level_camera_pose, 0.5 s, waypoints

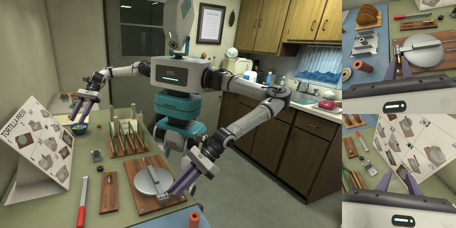R -462 403 868, -25 71 -66, -94 0 35, 50. L 42 500 515, -65 71 -28, -39 0 92, 17. Base. Camera 1398, 2 37 93, 100 -5 0
R384601467475571434406500535050 L510625379435571472461500592017 B500500500

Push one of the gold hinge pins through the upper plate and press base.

L507625377435571472461500592000
